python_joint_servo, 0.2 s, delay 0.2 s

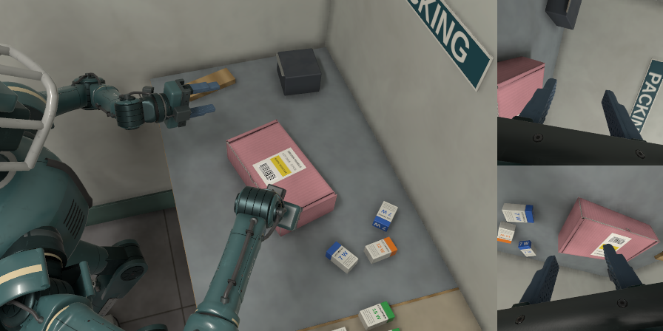R joints 120 54 -110 107 103 -57 7, 515 -175 955, 39 37 -84, -70 72 -1, 59. L joints 43 41 -47 137 -5 -91 -30, 501 186 956, 97 10 -24, 24 2 97, 60. Torso joints 261. Base. Camera 257 -652 1821, 23 56 -80, 92 -39 -1
right.servo_j([2.090, 0.939, -1.923, 1.865, 1.803, -0.997, 0.117])
right.gripper.move(0.059)
left.servo_j([0.751, 0.718, -0.824, 2.395, -0.079, -1.592, -0.516])
left.gripper.move(0.060)
torso.move(0.261)
base.move(0.000, 0.000, 0.000)

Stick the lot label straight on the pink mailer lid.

finish()
